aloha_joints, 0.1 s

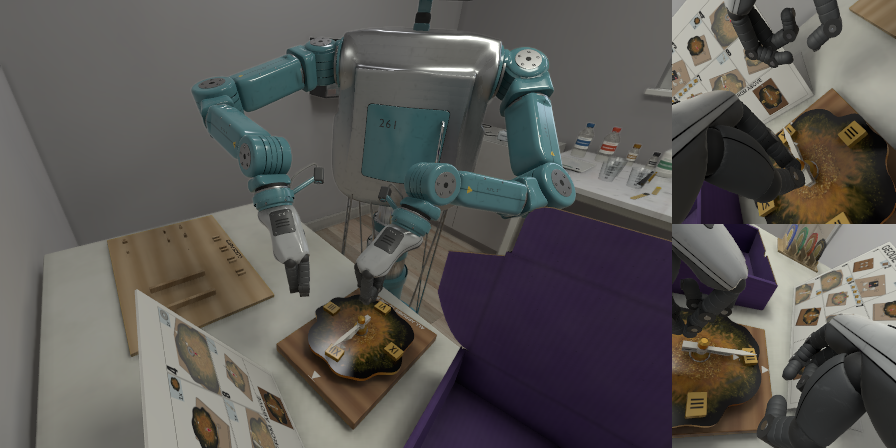R joints 76 38 -84 89 65 -47 31, 565 -120 931, -7 14 -99, 89 45 0, 11, tips 17 29 106, 17 65 108, 6 44 74. L joints 53 13 -59 89 29 -70 31, 533 -8 904, 1 -3 -100, -88 48 -2, 0, tips 15 -38 124, 18 -50 125, 6 -44 72. Torso joints 340. Base. Camera 953 16 1288, -85 -18 -50, -24 97 5
[0.929, 0.230, -1.022, 1.557, 0.507, -1.224, 0.543, 0.00, 0.015, -0.038, 0.124, 0.018, -0.050, 0.125, 0.006, -0.044, 0.072, 1.333, 0.668, -1.461, 1.555, 1.137, -0.820, 0.545, 0.11, 0.017, 0.029, 0.106, 0.017, 0.065, 0.108, 0.006, 0.044, 0.074, 0.340, 0.000, 0.000, 0.000]

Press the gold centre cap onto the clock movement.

[0.970, 0.180, -1.033, 1.426, 0.540, -1.174, 0.462, 0.00, 0.015, -0.041, 0.123, 0.018, -0.050, 0.125, 0.006, -0.044, 0.071, 1.325, 0.691, -1.452, 1.572, 1.110, -0.825, 0.600, 0.11, 0.018, 0.028, 0.106, 0.017, 0.065, 0.107, 0.006, 0.044, 0.074, 0.340, 0.000, 0.000, 0.000]
